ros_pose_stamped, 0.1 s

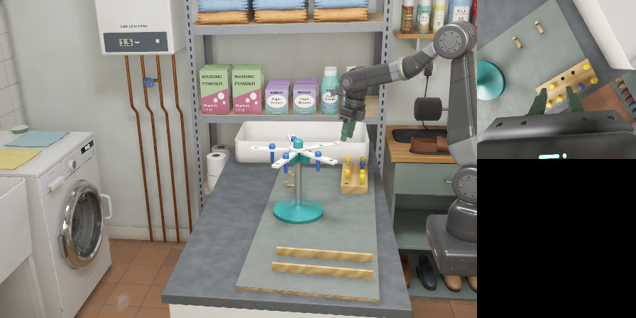R 440 -291 196, 16 -8 -98, -50 -87 -1, 37. Base. Camera 544 1570 819, 15 -92 -36, -99 -14 -4
pose: {position: {x: 0.4400, y: -0.2911, z: 0.1965}, orientation: {x: 0.962, y: -0.257, z: 0.086, w: 0.018}}
gripper: {position: 0.0373}
base: {forward: 0.0000, left: 0.0000, turn_left: 0.000}

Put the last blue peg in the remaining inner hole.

pose: {position: {x: 0.4065, y: -0.3226, z: 0.1609}, orientation: {x: 0.949, y: -0.303, z: 0.084, w: 0.026}}
base: {forward: 0.0001, left: 0.0000, turn_left: 0.000}
